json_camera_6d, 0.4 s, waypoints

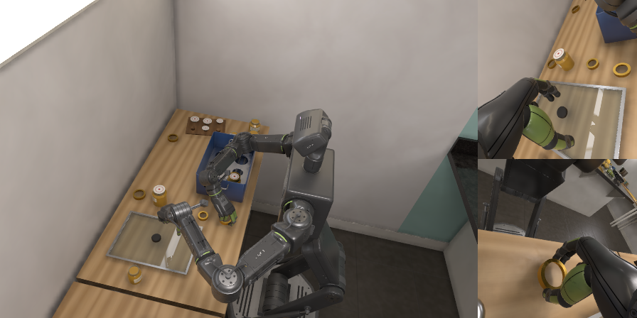R -58 267 1635, -8 73 68, 74 50 -45, 51, tips 15 12 124, 24 78 125, 6 78 125, -10 40 59, -21 40 54. L -257 259 1433, -8 73 67, 54 60 -59, 74, tips 15 -2 124, 24 -91 125, 6 -92 125, -10 -41 65, -22 -39 59. Base. Camera 1348, 9 -73 -68
{"right": {"position": [-0.058, 0.267, 1.635], "rotation": [0.672, -0.465, 0.576, 0.736, 0.505, -0.451], "gripper": 0.051, "thumb": [0.015, 0.012, 0.124], "index": [0.024, 0.078, 0.125], "middle": [0.006, 0.078, 0.125], "ring": [-0.010, 0.040, 0.059], "little": [-0.021, 0.040, 0.054]}, "left": {"position": [-0.257, 0.259, 1.433], "rotation": [0.839, -0.313, 0.444, 0.537, 0.602, -0.591], "gripper": 0.074, "thumb": [0.015, -0.002, 0.124], "index": [0.024, -0.091, 0.125], "middle": [0.006, -0.092, 0.125], "ring": [-0.010, -0.041, 0.065], "little": [-0.022, -0.039, 0.059]}, "base": [0.000, 0.000, 0.000]}

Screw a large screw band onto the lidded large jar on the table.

{"right": {"position": [-0.062, 0.228, 1.615], "rotation": [0.672, -0.465, 0.577, 0.736, 0.504, -0.451], "gripper": 0.037, "thumb": [0.017, 0.043, 0.117], "index": [0.022, 0.063, 0.122], "middle": [0.006, 0.061, 0.120], "ring": [-0.010, 0.041, 0.057], "little": [-0.021, 0.041, 0.052]}, "left": {"position": [-0.267, 0.248, 1.461], "rotation": [0.724, -0.419, 0.548, 0.685, 0.529, -0.501], "gripper": 0.095, "thumb": [0.015, 0.009, 0.124], "index": [0.024, -0.103, 0.126], "middle": [0.006, -0.103, 0.125], "ring": [-0.010, -0.041, 0.065], "little": [-0.022, -0.039, 0.059]}, "base": [0.000, 0.000, 0.000]}
